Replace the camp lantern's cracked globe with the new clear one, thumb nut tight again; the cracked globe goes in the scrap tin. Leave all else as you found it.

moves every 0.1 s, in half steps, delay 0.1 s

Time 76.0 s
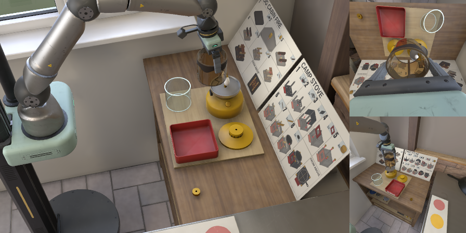C548 R513772554511599503471500596103e420693537

R458578439
R460580441
R460582443
R463586446
R470588455
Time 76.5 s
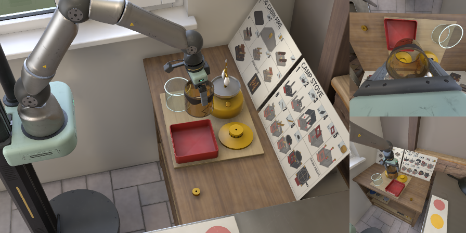C548 R502793537510599503471500596103e417691531

R478586469
R488576481
R493560491
R498540496
R500524500
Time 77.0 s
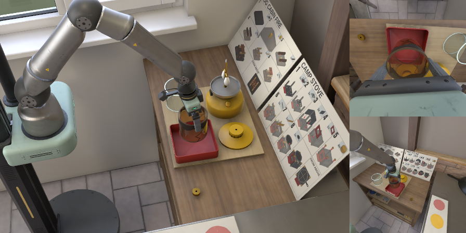C548 R496816529510599503471500596103e425696528

R500510500
R500502500
hold
hold
R500510500
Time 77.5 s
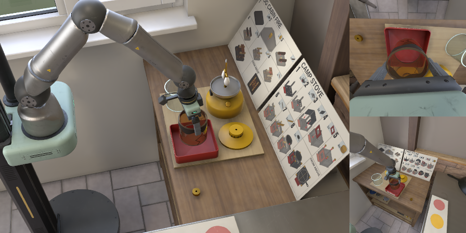C548 R497818529510599503471500596103e425697528

R500524500
R500538500
R500546500
R498540500
R500528500
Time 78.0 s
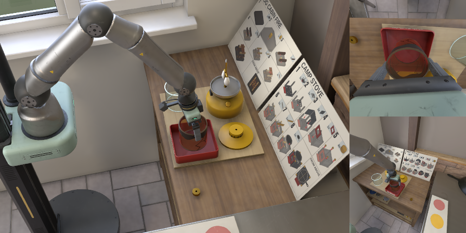C548 R497827529510599503471500596103e430701527

R500520500
R500514500
R500506500
hold
R500500500
hold
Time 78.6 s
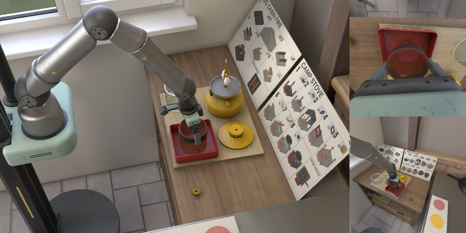C548 R497831529510599503471500596103e432704527

R500500500500500500510
hold
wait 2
R500498500
R500486500
R500470500
